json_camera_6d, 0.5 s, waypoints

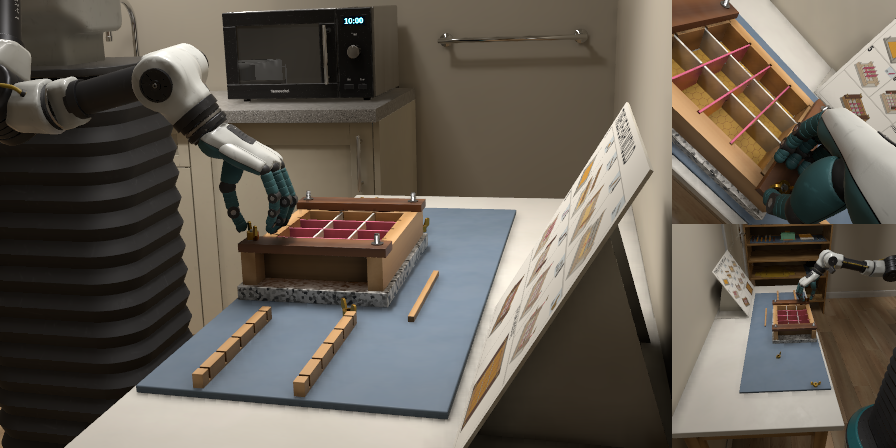R -104 -3 1178, 4 97 24, 100 -3 -6, 29, tips 15 24 124, 21 67 125, 4 68 125, -12 67 122, -27 69 110. Base. Camera 387, -4 -97 -24
{"arm": {"position": [-0.104, -0.003, 1.178], "rotation": [0.052, -0.245, 0.968, 0.998, -0.029, -0.061], "gripper": 0.029, "thumb": [0.015, 0.024, 0.124], "index": [0.021, 0.067, 0.125], "middle": [0.004, 0.068, 0.125], "ring": [-0.012, 0.067, 0.122], "little": [-0.027, 0.069, 0.110]}, "base": [0.000, 0.000, 0.000]}

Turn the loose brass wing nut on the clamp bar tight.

{"arm": {"position": [-0.112, -0.004, 1.176], "rotation": [0.052, -0.244, 0.968, 0.998, -0.030, -0.061], "gripper": 0.000, "thumb": [0.017, 0.053, 0.116], "index": [0.020, 0.050, 0.121], "middle": [0.004, 0.056, 0.122], "ring": [-0.012, 0.059, 0.122], "little": [-0.027, 0.061, 0.109]}, "base": [0.000, 0.000, 0.000]}
